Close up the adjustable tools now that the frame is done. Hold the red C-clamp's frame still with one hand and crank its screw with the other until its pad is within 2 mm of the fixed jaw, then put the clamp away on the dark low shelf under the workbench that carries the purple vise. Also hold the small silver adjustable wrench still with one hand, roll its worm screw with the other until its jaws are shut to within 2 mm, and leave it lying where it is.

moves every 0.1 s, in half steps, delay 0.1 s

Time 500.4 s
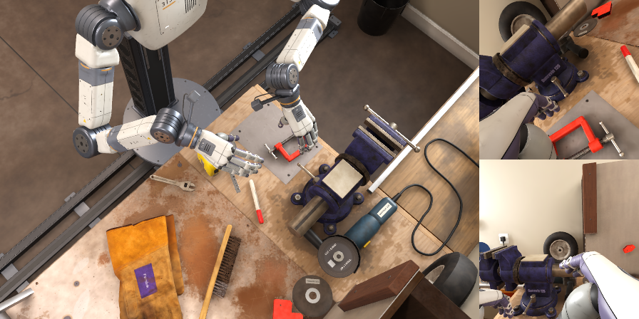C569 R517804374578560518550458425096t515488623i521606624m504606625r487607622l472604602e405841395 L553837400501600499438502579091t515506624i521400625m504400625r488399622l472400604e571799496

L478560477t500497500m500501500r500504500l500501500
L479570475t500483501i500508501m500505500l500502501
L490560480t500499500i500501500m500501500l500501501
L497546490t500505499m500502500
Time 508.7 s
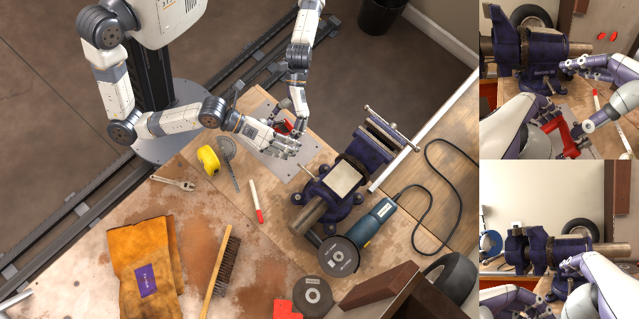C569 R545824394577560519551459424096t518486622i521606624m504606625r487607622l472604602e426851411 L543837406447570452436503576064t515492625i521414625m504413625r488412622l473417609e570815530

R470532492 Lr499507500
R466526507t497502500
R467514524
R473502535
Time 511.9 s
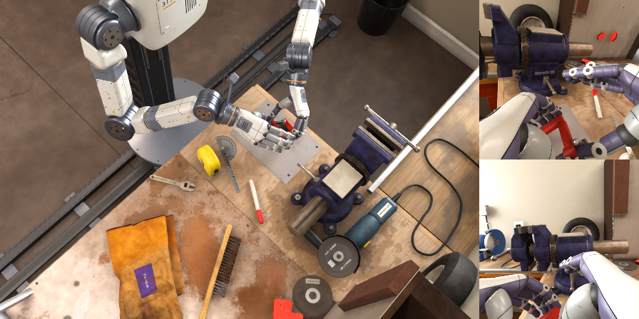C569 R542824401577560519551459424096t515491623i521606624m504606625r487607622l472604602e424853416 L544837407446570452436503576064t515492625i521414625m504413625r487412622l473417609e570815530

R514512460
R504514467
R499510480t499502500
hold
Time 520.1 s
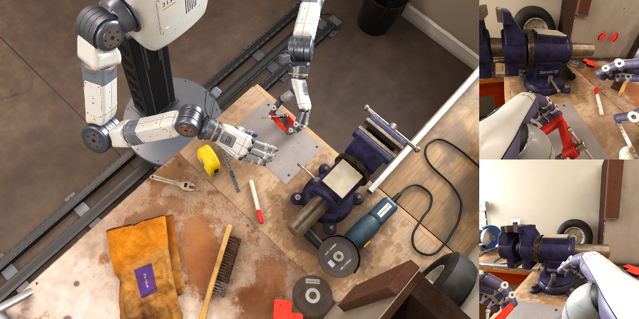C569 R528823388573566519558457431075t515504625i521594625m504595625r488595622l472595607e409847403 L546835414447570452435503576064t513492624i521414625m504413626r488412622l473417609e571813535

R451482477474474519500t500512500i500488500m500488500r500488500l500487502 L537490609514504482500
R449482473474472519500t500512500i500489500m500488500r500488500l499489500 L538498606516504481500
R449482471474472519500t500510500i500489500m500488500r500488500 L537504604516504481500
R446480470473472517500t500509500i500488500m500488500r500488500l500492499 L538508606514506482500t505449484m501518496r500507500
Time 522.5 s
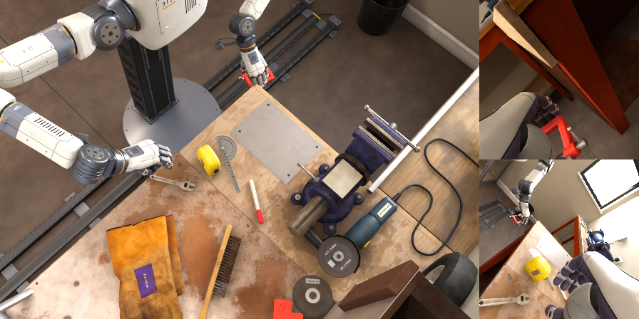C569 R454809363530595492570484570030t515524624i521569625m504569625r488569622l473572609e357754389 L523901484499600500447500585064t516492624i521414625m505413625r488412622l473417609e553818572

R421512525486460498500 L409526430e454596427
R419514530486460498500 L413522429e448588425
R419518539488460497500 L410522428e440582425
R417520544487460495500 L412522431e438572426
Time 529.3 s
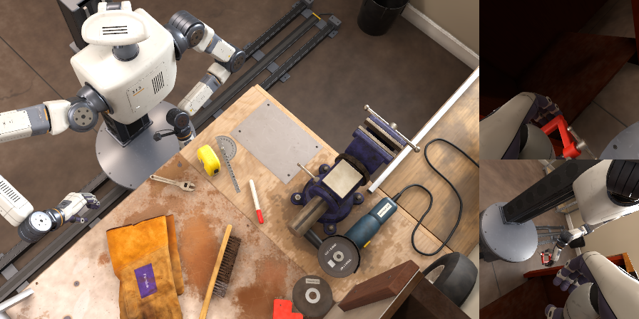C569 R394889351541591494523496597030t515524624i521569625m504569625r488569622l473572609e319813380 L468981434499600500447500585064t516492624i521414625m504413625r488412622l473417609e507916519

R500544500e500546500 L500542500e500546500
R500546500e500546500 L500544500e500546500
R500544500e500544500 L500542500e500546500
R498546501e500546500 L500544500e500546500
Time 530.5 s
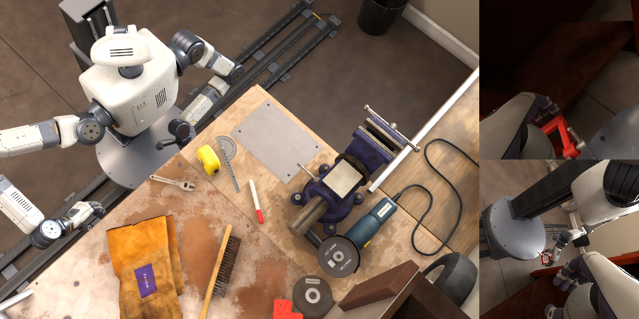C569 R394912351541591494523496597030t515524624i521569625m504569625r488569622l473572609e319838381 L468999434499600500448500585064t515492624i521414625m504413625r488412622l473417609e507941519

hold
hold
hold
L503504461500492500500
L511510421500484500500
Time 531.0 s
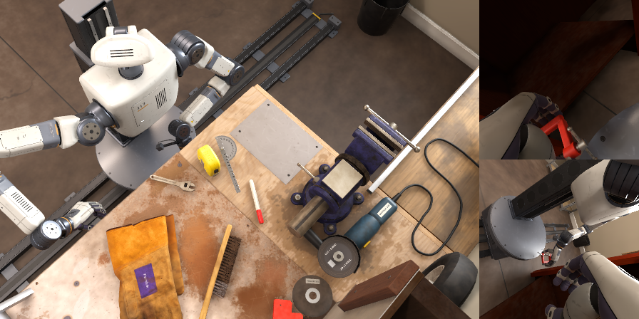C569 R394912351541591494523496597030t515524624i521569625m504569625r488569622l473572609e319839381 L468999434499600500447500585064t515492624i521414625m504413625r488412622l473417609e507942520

L517512392499478498500
L517512392501478497500e466530405
L518514394501478497500t501449484r501507499e467524403
L522516394502478499500e468516405
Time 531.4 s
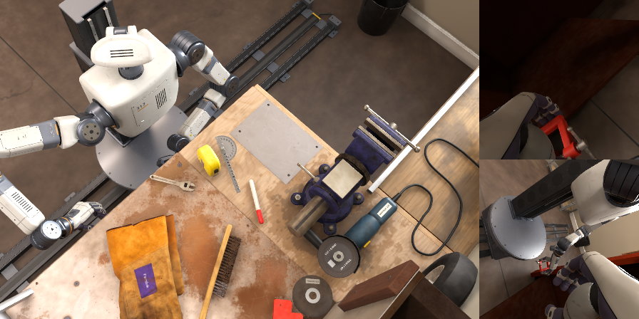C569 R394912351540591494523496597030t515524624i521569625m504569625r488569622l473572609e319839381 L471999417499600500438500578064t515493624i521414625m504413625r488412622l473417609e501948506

L528524400503480501500e470510410
L534530404504486503500e478502413
L544542412508492507500e491494416
L551548420511498510500e496486418
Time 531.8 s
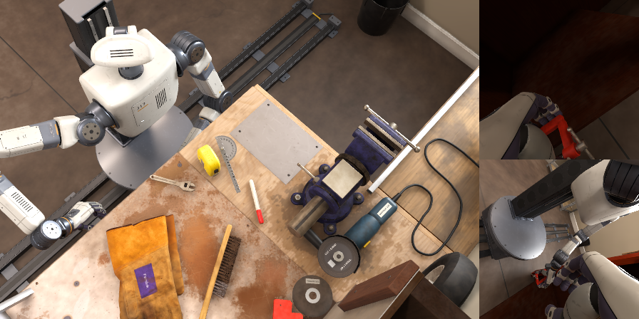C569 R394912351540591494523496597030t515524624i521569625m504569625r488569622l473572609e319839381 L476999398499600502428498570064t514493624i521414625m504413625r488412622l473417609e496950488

L556556427514500511500e498482417
L553560430513500509500e492478415
L549568441511500508500e486476416
L540572450507500505500e487468413
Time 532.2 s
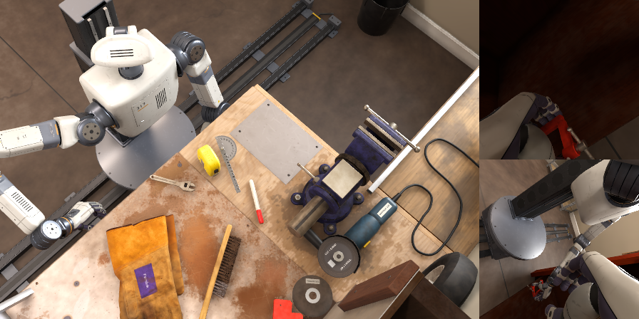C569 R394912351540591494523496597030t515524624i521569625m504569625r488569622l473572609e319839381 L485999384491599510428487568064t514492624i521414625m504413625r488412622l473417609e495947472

L530566466504500503500e487468422
L522554476e487472435
L513540489e483480455
L508530494t504449484r500508500e482486467
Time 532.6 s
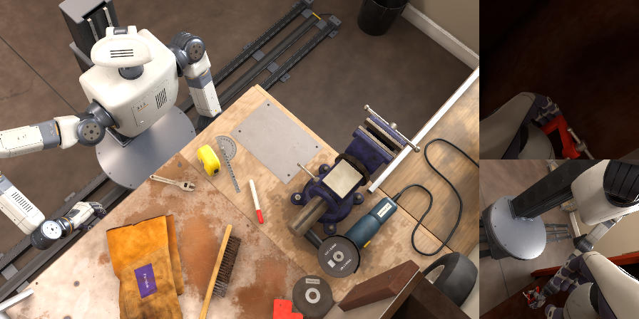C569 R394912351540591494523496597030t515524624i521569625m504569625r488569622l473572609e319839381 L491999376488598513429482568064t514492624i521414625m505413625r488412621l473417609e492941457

hold
L502504499
hold
hold
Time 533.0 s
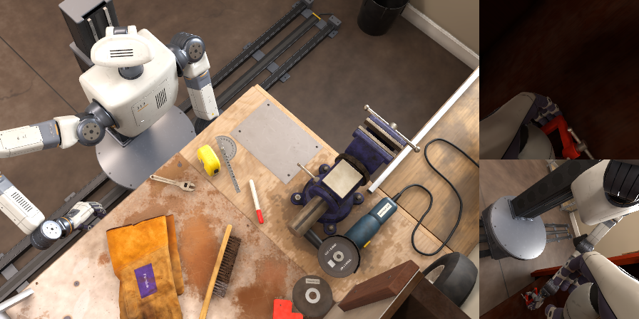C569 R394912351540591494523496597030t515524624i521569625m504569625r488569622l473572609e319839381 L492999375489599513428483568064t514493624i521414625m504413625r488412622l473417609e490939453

L501504502t503460491i499523497m500514497r500506500
Lt501486499i500508500m500505499r500502500
Lt500501500i500499500m500499500r500499500l500499500
R500500500 Lt500502500i500496500m500496500r500496500l500496500
Lt500503499i500494500m500494500r500494500l500495500
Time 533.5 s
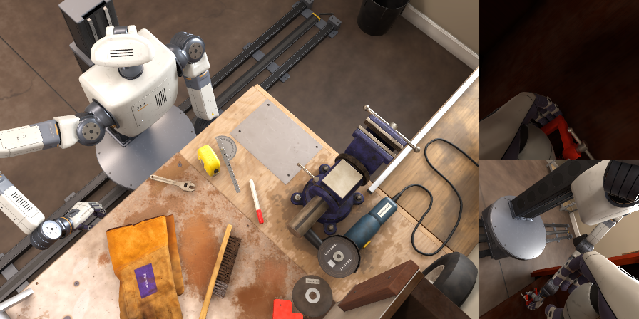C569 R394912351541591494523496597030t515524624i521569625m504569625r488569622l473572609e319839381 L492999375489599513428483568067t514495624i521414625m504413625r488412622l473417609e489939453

Lt501514499i500485500m500483500r500486500l500489498
Lt501511500i500484500m500482500r500492500
Lt501504500i500484498m500484499r500499500l500494498
L500500504t500496501i500495499m499486499l500496499
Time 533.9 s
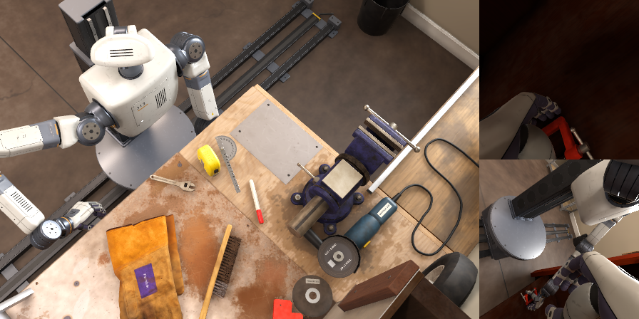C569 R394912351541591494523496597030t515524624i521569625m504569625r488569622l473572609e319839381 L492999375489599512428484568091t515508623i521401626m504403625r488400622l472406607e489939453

L497472508i500505501e536502525
L491436513i500508501m499492499e563502543
L479410526498502501500t500499500i500506500m500505500e576504561
L464406541494504496500m500512501e565506571
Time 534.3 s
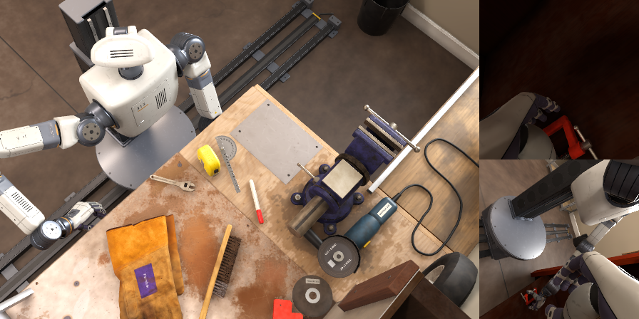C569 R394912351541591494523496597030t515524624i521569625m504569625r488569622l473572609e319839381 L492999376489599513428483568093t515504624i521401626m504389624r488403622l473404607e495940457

L451414559490506494500i500501500m500513501e551510578
L442424572489508490500e535512578
L437436581486510489500e524514577
L435442587486510489500e518514575
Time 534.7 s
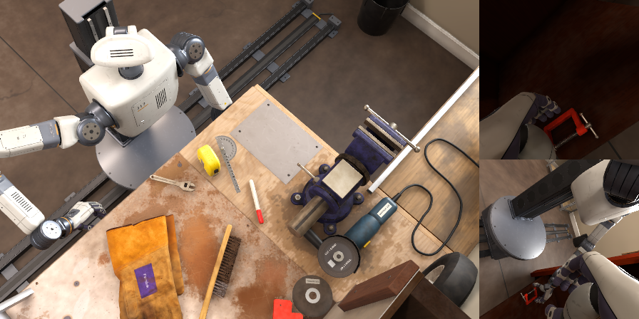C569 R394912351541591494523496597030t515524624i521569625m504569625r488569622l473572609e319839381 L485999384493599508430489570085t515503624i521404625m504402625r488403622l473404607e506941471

L439448591489516492500e522508574
L445454597494528496500e531498574
L452462603499536498500e541486576
L457466605500540500500e544478574
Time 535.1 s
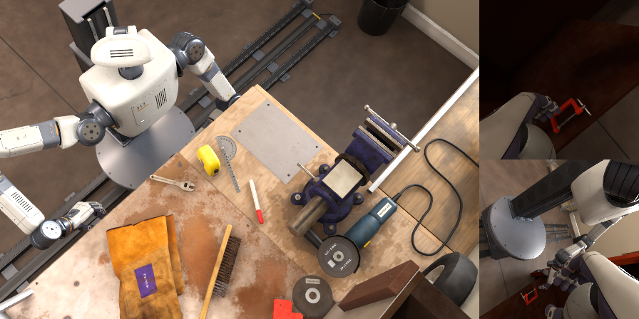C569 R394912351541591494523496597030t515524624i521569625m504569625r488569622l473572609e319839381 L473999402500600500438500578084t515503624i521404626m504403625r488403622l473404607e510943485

L461468608500542500500e545474571
L461470608500542500500e544472572
L471478583500532500500
L483488544501518502500
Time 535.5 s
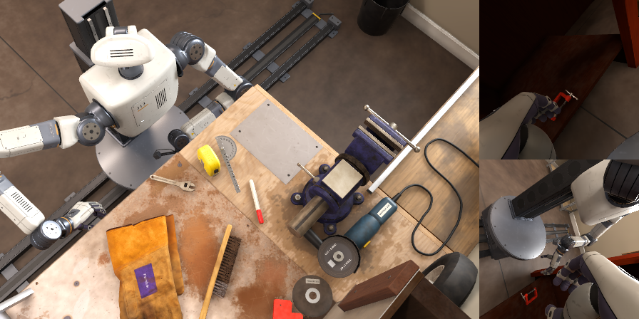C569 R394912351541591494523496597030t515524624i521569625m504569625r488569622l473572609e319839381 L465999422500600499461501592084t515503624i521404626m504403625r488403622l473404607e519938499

hold
L500500500
hold
hold
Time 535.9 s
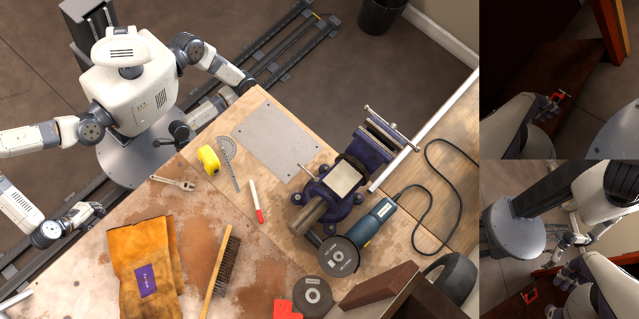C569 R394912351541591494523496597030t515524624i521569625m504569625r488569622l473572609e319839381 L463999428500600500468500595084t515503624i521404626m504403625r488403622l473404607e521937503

R500496500 L500496500
R500490500e500490500 L500490500e500490496
R500482500e500480500 L500482500e498480496
R500474500e500472500 L499474498e499472498
R500468500e500466500 L499468498e497466499
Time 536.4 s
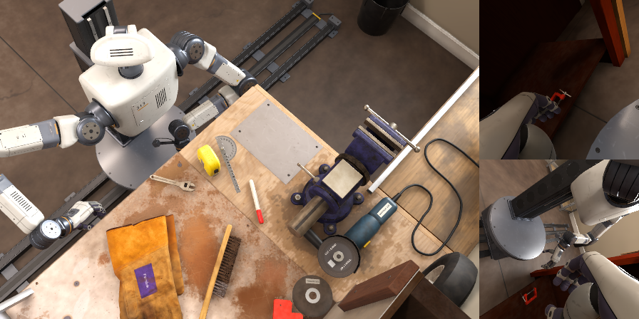C569 R394910351541591494523496597030t515524624i521569625m504569625r488569622l473572609e319838381 L463997428500600500468500595084t515503624i521404626m504403625r488403622l473404607e521935503

R500460500e500460500 L500460500e499460498
R500452500e500454500 L500452500e500454500
R500446500e499452503 L500444500e500452500
R500442500e499450503 L500442500e500452500
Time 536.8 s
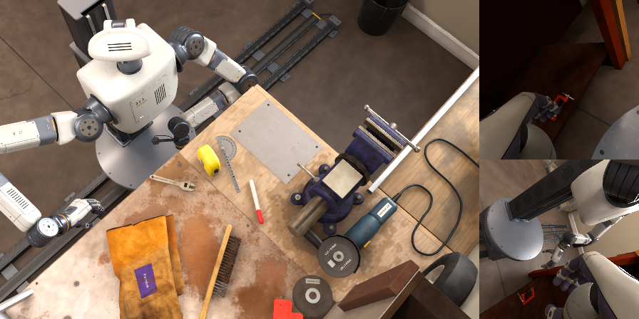C569 R394903351541591494523496597030t515524624i521569625m504569625r488569622l473572609e319830381 L463990428500600500468500595084t515503624i521404626m504403625r488403622l473404607e521928502

R500444500e499452503 L500446500e500452500
R500450500e500452500 L502452499e500452500
R500456500e500454500 L502454499e499452498
R500458500e500454500 L500456500e499454498
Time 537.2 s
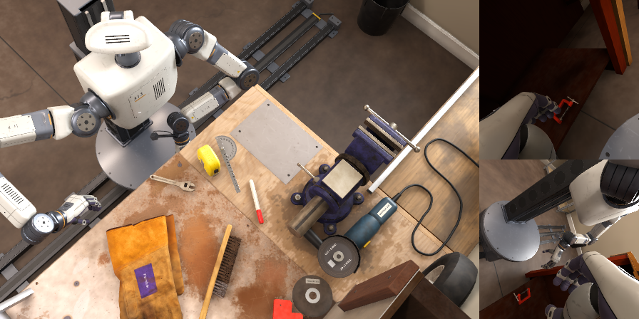C569 R394892351540591494523497597030t515524624i521569625m504569625r488569622l473572609e319821382 L463979428500600500468500595084t515503624i521404626m504403625r488403622l473404607e521918503

R500454500e500454500 L500454500e500454500
R500456500e500454500 L500456500e498456501
R500452500e500454500 L500452500e500454500
R500454500e500454500 L501454502e500454500
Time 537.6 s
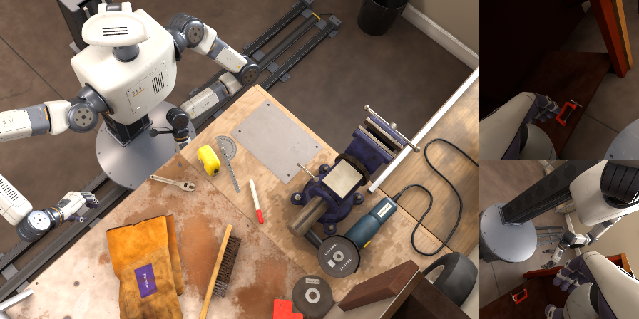C569 R394884351541591494523496597030t515524624i521569625m504569625r488569622l473572609e319812381 L463971428500600500468500595084t515503624i521404626m504403625r488403622l473404607e521910503

R500456500e500456500 L501456502e499454498
R500456500e500454500 L500458500e499454498
R500454500e500454500 L500454500e499454498
R500452500e500454500 L500452500e497454499
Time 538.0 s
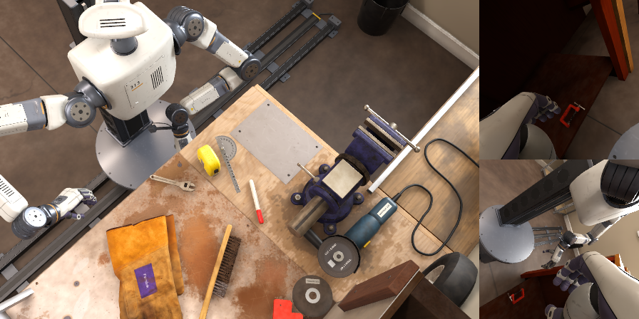C569 R394876351540591494523496597030t515524624i521569625m504569625r488569622l473572609e319804381 L463963428500600500468500595084t515503624i521404626m504403625r488403622l473404607e521901503

R500454500e500454500 L500452500e498454501
R500456500e500454500 L500456500e497454499
R500456500e500454500 L500456500e499454498
R500456500e500454500 L500456500e499454498
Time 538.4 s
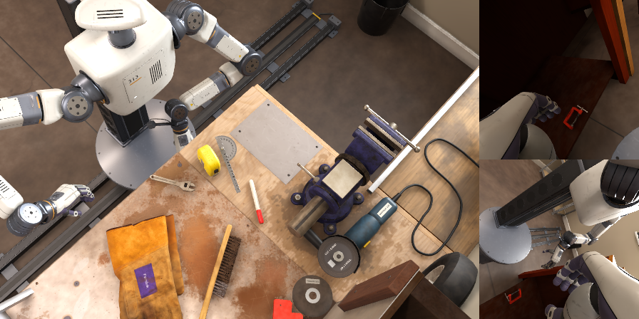C569 R394866351541591494523496597030t515524624i521569625m504569625r488569622l473572609e319795381 L463953428500600500468500595084t515503624i521404626m504403625r488403622l473404607e521892503

R500452500e500454500 L500452500e500454500
R500452500e500454500 L500452500e500454500
R500452500e500454500 L500452500e500454500
R500456500e500454500 L500456500e499456498
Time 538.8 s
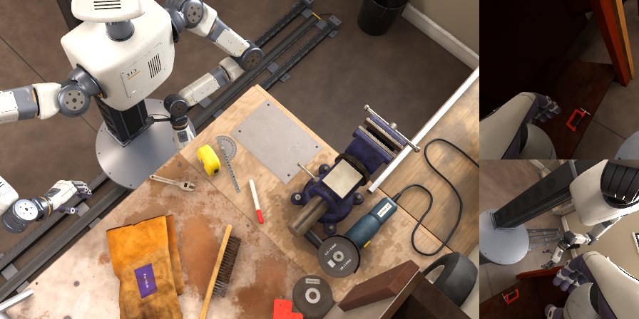C569 R394857351540591494523496597030t515524624i521569625m504569625r488569622l473572609e319786382 L463944428500600500468500595084t515503624i521404626m504403625r488403622l473404607e521883503

R500456500e500456500 L500456500e499456498
R500458500e500456500 L500458500e497456499
R500454500e500454500 L500454500e498454501
R500452500e500452500 L500452500e498454501
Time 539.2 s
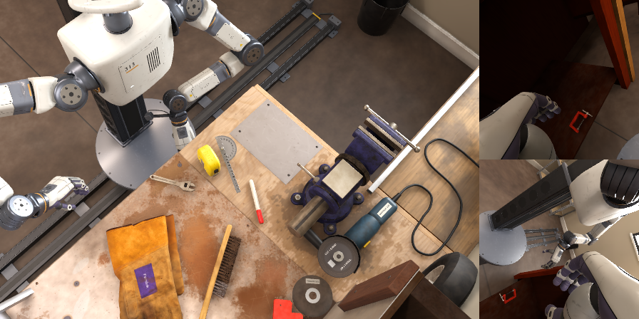C569 R394849351540591494523496597030t515524624i521569625m504569625r488569622l473572609e319777382 L463936428500600500468500595084t515503624i521404626m504403625r488403622l473404607e521875502

R500454500e500454500 L500454500e499454498
R500456500e500454500 L500456500e499454498
R500456500e500454500 L500456500e499454498
R500456500e500456500 L500456500e500456500
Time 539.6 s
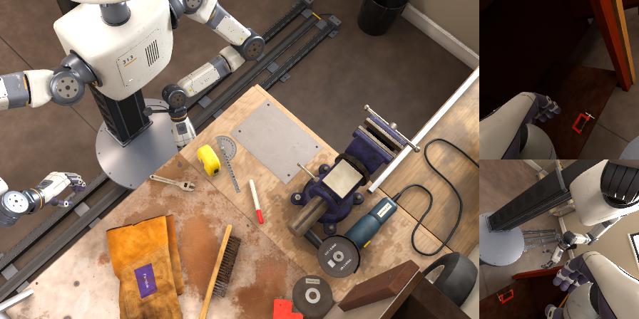C569 R394840351540591494523496597030t515524624i521569625m504569625r488569622l473572609e319769381 L463927428500600500468500595084t515503624i521404626m504403625r488403622l473404607e521866503

R500454500e500456500 L500454500e500456500
R500456500e500456500 L500456500e500456500
R500454500e500456500 L500454500e500456500
R500458500e500456500 L500458500e500456500
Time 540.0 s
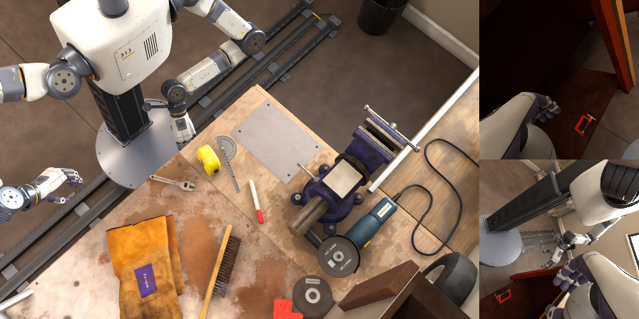C569 R394833351541591494523496597030t515524624i521569625m504569625r488569622l473572609e319760382 L463920428500600500468500595084t515503624i521404626m504403625r488403622l473404607e521857503

R500456500e500456500 L500456500e500456500
R500458500e500456500 L502458499e500456500
R500458500e500456500 L500458500e498456501
R500464500e501456497 L500464500e497456499
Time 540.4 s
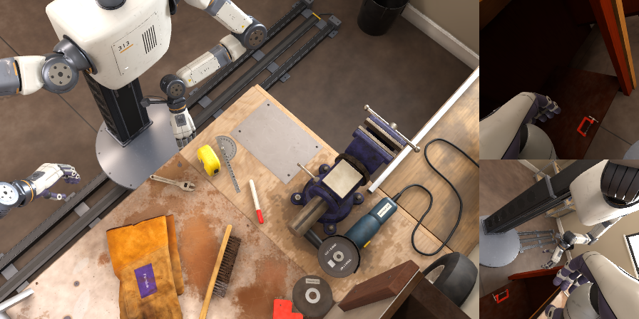C569 R394823351541591494523496597030t515524624i521569625m504569625r488569622l473572609e319752381 L463910428500600500468500595084t515503624i521404626m504403625r488403622l473404607e521849503

R500472500e500460496 L500470500e497460499
R500480500e501474497 L500480500e497472499
R500488500e500486500 L500488500e499486498
Le499496498
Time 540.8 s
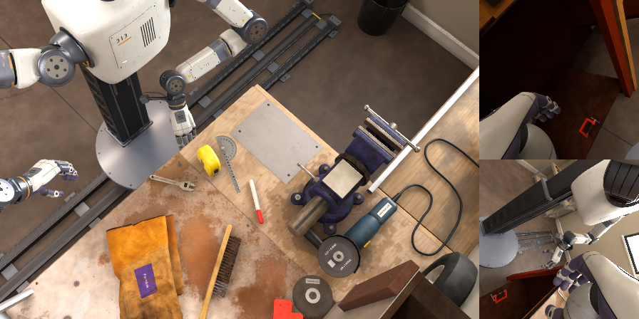C569 R394818351541591494523496597030t515524624i521569625m504569625r488569622l473572609e319744381 L463904428500600500468500595084t515503624i521404626m504403625r488403622l473404607e521842503

hold
hold
R500498500i500501500
Rt500494501i500508502m500494497r500497499
Rt500481502i498521502m501479481r501483489l502489497
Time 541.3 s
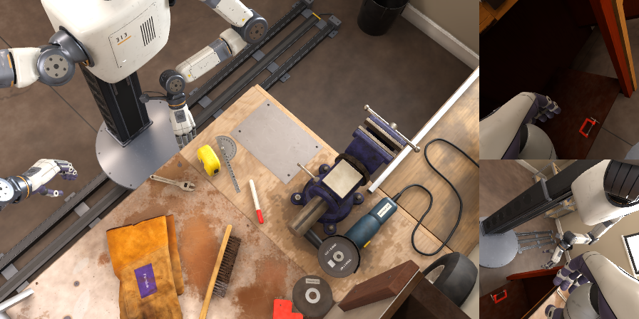C569 R394817351541591494523496597030t515524624i521570625m504569625r488569622l473572609e319744381 L463904428500600500468500595084t515503624i521404626m504403625r488403622l473404607e521841502

Rt500471500i495530499m501477465r502472470l505475485
Rt500471497i495526496m501485461r502476453l507468464
Ri498515497m501496471r502489463l504480456
Ri499505498m501498488r501499478l501494472
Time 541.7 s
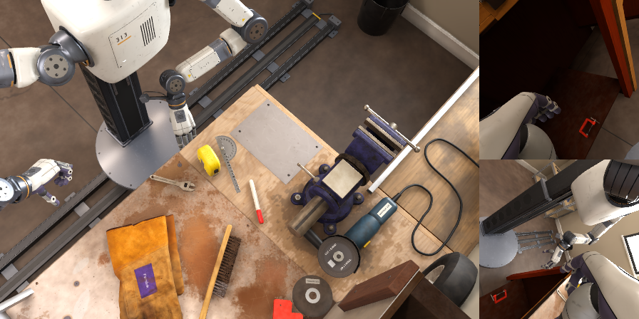C569 R394817351541591494523496597061t515496625i517600626m505545590r490540589l478544591e319744381 L463904428500600500468500595084t515503624i521404626m504403625r488403622l473404607e521841503

Rm501499494r500502493l500501487
Rr500501496
Rt500515502i499492501l500501497 L496492495499504498500t500509499i500491499m500491500r500490500l500492496
Rt500517499i499489500 L483472484494518496500r500491500
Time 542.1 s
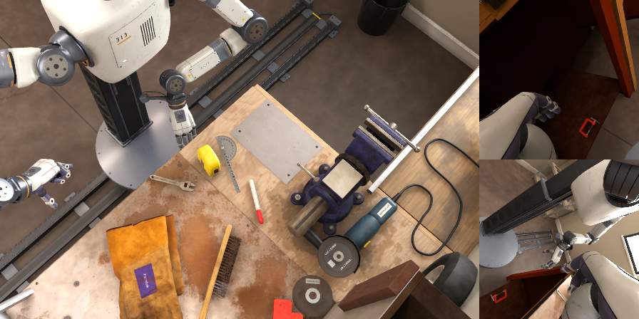C569 R394817351541591494523496597069t515488623i516601625m506543575r490540568l479539561e319744381 L463904428500600500468500595084t515503624i521404626m504403625r488403622l473404607e521841502

Rt500515497 L470454470488532494500i500493499r500493499l499493496
Rt500510490i500496497 L465446464487538495500
Rt501511484i500492487 L465444464487538495500
Rt501511487i501489483 L465444464487538495500e520482455
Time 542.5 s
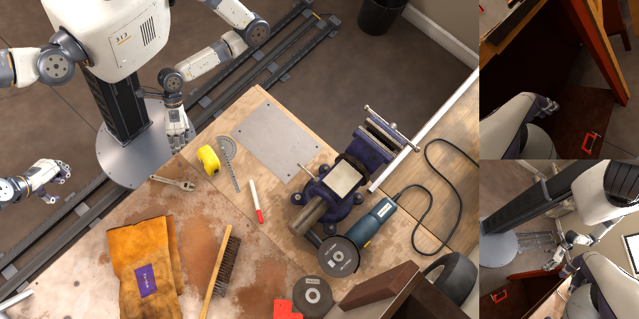C569 R394817351541591494523496597042t515509617i515588624m507543575r490540567l479539559e319744381 L458896422502600493487507599096t515512623i521396625m504394625r488393621l472398603e522840498

Rt501512492i501491485 L465442464486538493500e522478449
Rt501510497i502491493 L467444465486538493500
Rt501505499i501491499 L471442467487538495500
Rt500501500i500495500 L471438467487538495500
